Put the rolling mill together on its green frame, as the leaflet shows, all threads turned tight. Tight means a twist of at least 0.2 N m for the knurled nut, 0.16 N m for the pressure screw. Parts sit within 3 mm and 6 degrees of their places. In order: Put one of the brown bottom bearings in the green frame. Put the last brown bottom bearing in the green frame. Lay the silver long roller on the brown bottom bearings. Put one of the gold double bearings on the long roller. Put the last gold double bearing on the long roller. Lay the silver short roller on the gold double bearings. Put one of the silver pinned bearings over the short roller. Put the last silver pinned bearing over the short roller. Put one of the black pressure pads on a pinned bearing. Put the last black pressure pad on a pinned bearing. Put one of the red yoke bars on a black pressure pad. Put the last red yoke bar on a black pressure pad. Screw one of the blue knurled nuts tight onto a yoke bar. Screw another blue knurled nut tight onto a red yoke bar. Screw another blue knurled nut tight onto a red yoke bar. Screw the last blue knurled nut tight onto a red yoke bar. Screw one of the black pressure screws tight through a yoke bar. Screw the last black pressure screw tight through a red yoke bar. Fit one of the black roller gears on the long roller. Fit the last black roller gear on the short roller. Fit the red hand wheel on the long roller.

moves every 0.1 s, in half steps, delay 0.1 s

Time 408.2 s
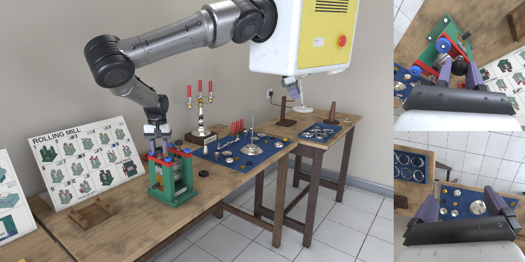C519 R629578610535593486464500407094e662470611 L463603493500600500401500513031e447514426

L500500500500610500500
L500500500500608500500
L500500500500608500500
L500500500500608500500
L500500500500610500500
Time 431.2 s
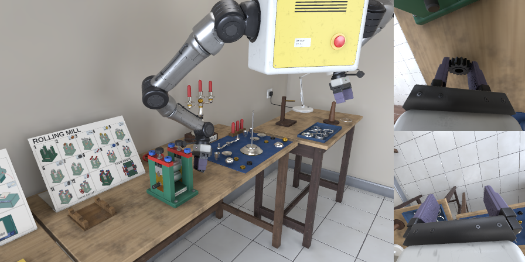C519 R678578580526593473428500431094e708470567 L499644536485590458459533585040e460550513

L489490486484490533500
L489490486484490533500
L489490486486490533500
L491488487486492533500
L491488487487494536500
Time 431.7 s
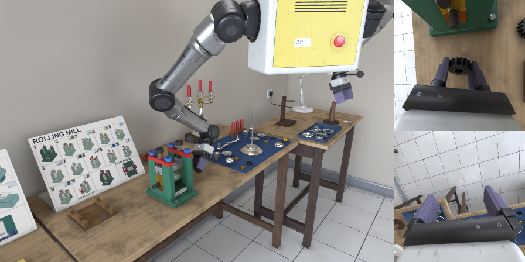C519 R678578580526593473428500431094e708470567 L497642532467576445443530576040e466554518

L491490487487494536500
L489492486488494534500
L489492486490494534500e526512518
L489490486489496536500e527506529
L488490490491498537500e527500535
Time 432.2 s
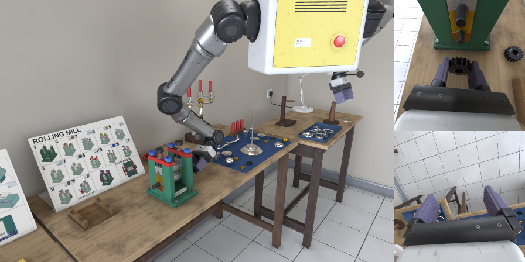C519 R678578580526593473428500431094e708470567 L494639528448553433429516568040e473558522

L488492490492498533500e526500531
L488494486493498529500e524502524
L484496483497500518500e509498513
L482498482498500506500e494494505
L487498488e493492504
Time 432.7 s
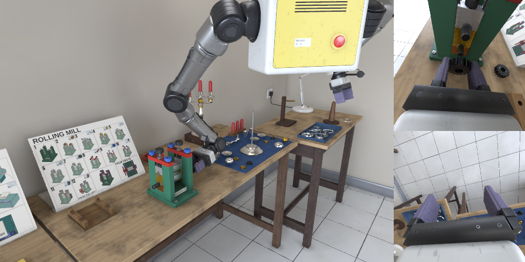C519 R678578580526593473428500431094e708470567 L491637524437532429426500567040e478558528

L495500494e498494508
L501500498500500500500e502496509
L500500500e502496509
Le500498506
hold
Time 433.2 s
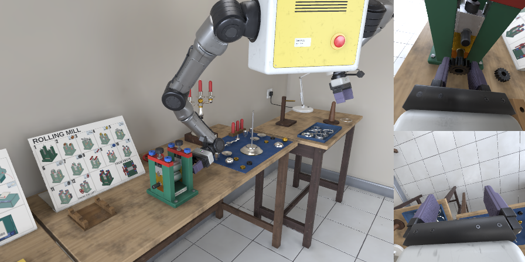C519 R678578580526593473428500431094e708470567 L489637522437531429425500567040e478556530

hold
hold
L494500494
L489500488
L488500484
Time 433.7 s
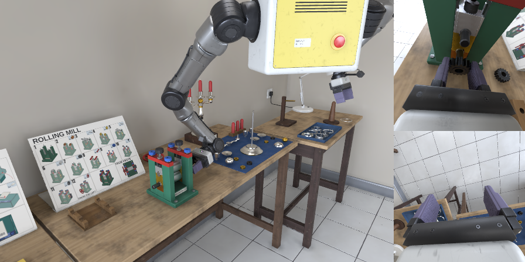C519 R678578580526593473428500431094e708470566 L488637522437531429425500567040e477556530

L489500486
hold
L494500494
hold
hold
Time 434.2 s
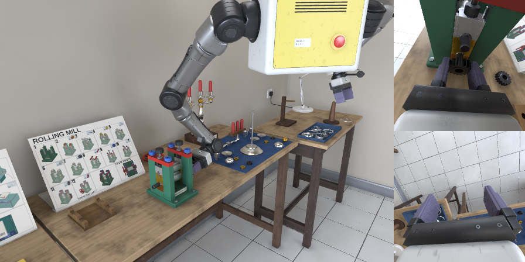C519 R678578580526593473428500431094e708470566 L487637520437531429425500567040e475555529

L494500494
L491500489
L486500485
L488500486
hold
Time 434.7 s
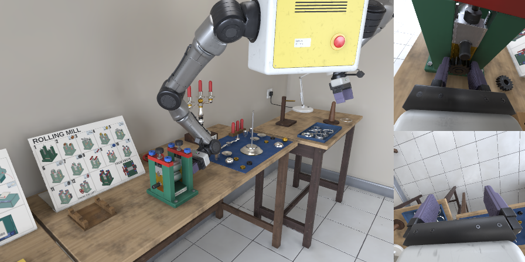C519 R678578580526593473428500431094e708470566 L484637517437531429425500567040e473555527

hold
hold
L498500499500500500515
hold
hold
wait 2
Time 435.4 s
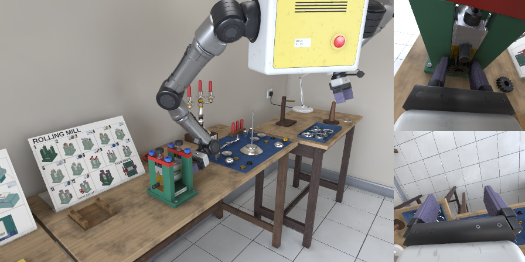C519 R678578580526593473428500431094e708470566 L483637516437531429425500567051e473555527

hold
hold
hold
L516500517501500498500
L531502535501500496500
L533502541505500485500
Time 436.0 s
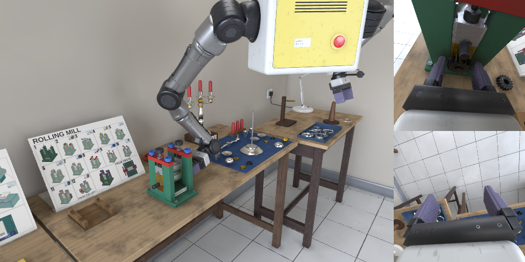C519 R677578580526593473428500431094e708470566 L485637519437532429425501567055e473555527

L524502537507502471500
L507500531509502465500
L500500534509502465503
L490500533509504465500
L481498528510506466500e461466497
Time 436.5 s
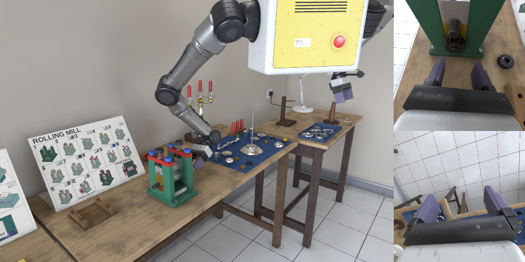C519 R678578580526593473428500431094e708470566 L489637529448553433429516568055e471551530

L475498522510506467500
L471498520512506466500
L471498519512506466500
L468498515512508468500
L471498514514510469500
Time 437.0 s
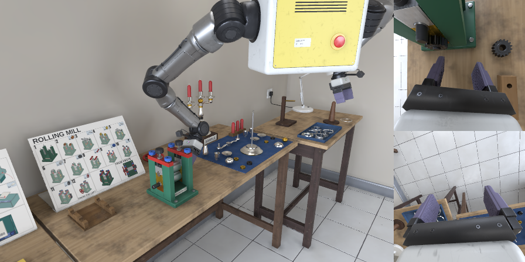C519 R678578580526593473428500431094e708470566 L482637535464574443441530575058e459542526

L469498512516510469504
L469500512516510469500
L467500511516510469500
L470500510516510469500
L470500510518510470500
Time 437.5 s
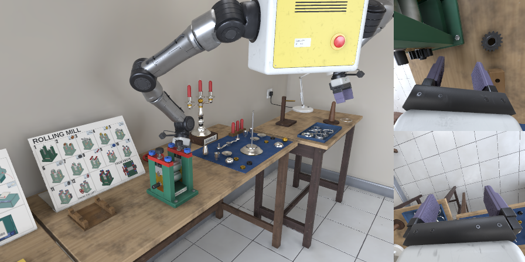C519 R678578580526593473428500431094e708470566 L474636538483589457458533585061e449534517

L470500510519512472500
L468500509519512472500
L468502509519512472500
L469502507521514473500
L469504507522514475500
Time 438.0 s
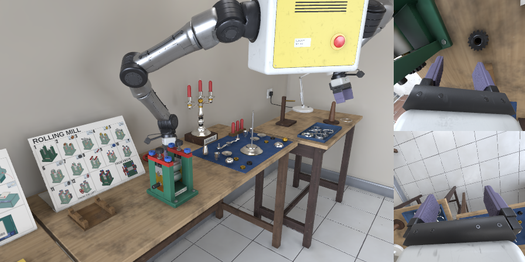C519 R678578580526593473428500431094e708470566 L465637541505596474477526594062e443528508

L469504507522512475500
L469508507524512476500
L470512508525514478500
L477518506523514478500
L484524504520510481500
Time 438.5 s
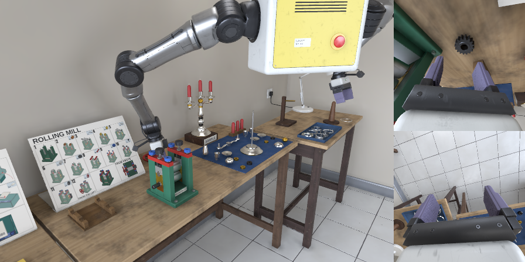C519 R678578580526593473428500431094e708470566 L457639543524597494493508599062e440526500

L493528502514506489500
L499528502
L500518500e507510511
L500506500
hold
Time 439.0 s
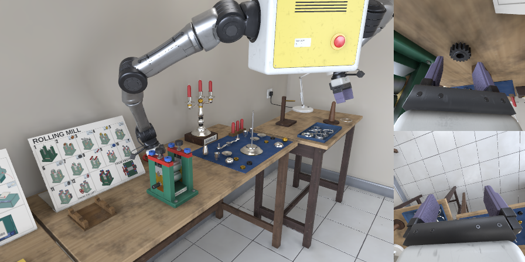C519 R678578580526593473428500431094e708470566 L456645543531595500497500600062e443532500

L500500500
hold
hold
L498518499
L499536498
L502540499
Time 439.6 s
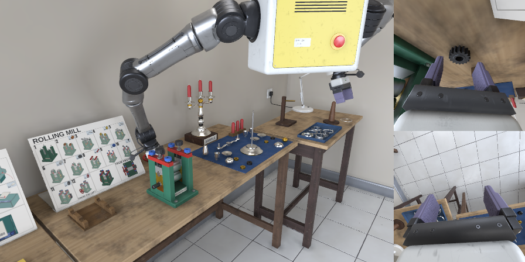C519 R677578580526593473428500431094e708470567 L455647543531595500497501600062e444533500

L500534500
L498520499
hold
hold
L500500500502500501460
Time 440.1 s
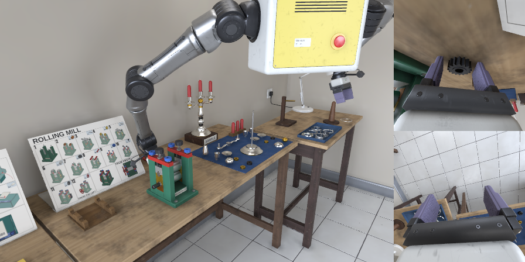C519 R678578580526593473428500431094e708470567 L455653543531595500497500600062e448539502

L500500500502500501460
L500500500500500500460
hold
L499500502500500500460
L500500500500500500460
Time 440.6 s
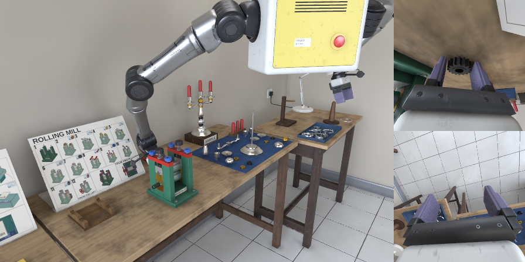C519 R678578580526593473428500431094e708470567 L455653543531595501497500600047e448539501

L500500500500500500460
L500500500500500500490
L500500500500500500490
L500500500500500500490
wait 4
L501482498494498505500
L503464497486494511500
L509462498480490517500
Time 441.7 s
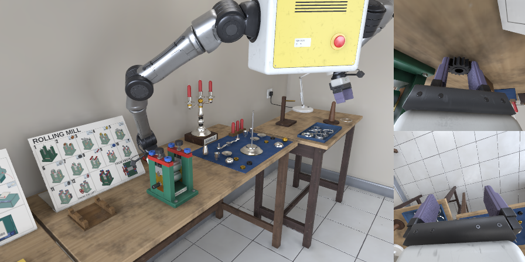C519 R678578580526593473428500431094e708470567 L455652542530596500497501600041e447537502

L520470496475488520500
L528474492474486523500
L528476492475486526500
L526478491477486527500e503488532
L530482492477486527500
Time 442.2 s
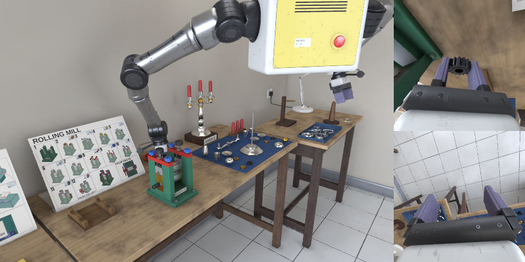C519 R678578580526593473428500431094e708470567 L460644541511598481483520596041e444529508

L531482493477486527500
L532482491479486529500
L531484488481486530500
L532484491481486530500
L532484491481488530500
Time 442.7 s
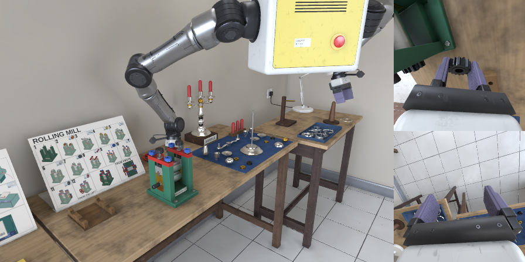C519 R678578580526593473428500431094e708470567 L469639538489592462464532588041e447530516

L532484491482488532500
L533484489484488533500
L533484489484490533500
L533484489484492533500
L533484489486492533500
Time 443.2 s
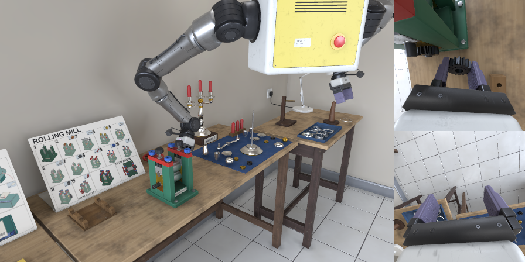C519 R678578580526593473428500431094e708470567 L477634536468578446445531577041e454535525

L533486489488492534500e540522535
L533486487487492536500e542522534
L533484487489494536500e541524529
L532484485490494534500
L531484482490496534500
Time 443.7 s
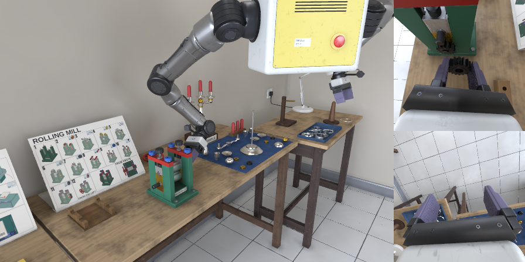C519 R678578580526593473428500431094e708470567 L486630532450557435431519570041e464541534

L526484477489498536500
L515488471491498535500e533518514
L499490468493498529500e524506516
L487492475497500518500e506500506
L484498478498500506500e491498495
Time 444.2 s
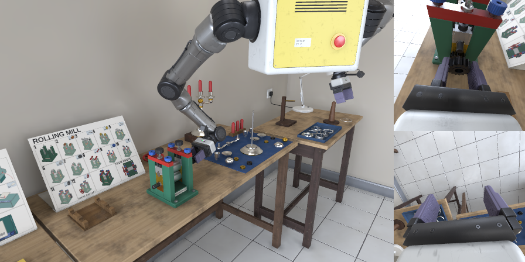C519 R678578580526593473428500431094e708470567 L491626526437533430426502567041e474547538

L488500486
L494500494
hold
hold
hold
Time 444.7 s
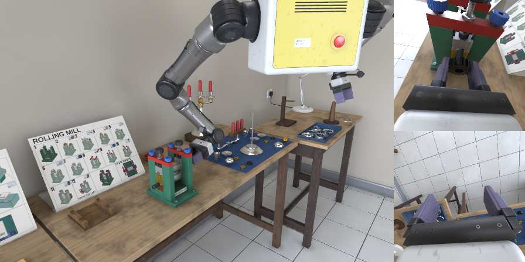C519 R678578580526593473428500431094e708470566 L489626522437531429426500567041e472546537

L495500494
L489500488
L488500486
L489500488
L494500494
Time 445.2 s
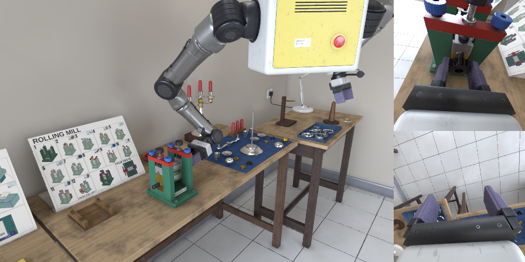C519 R678578580526593473428500431094e708470566 L487626520437531429426500567041e471546536

hold
hold
L495500494
L489500488
L486500483
L488500486
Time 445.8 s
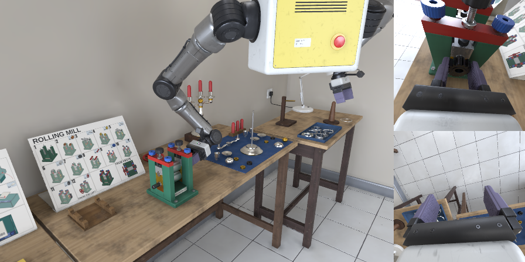C519 R678578580526593473428500431094e708470566 L485626518437531429426500567041e469546535

L492500491
hold
hold
hold
L498500499499500502514
hold
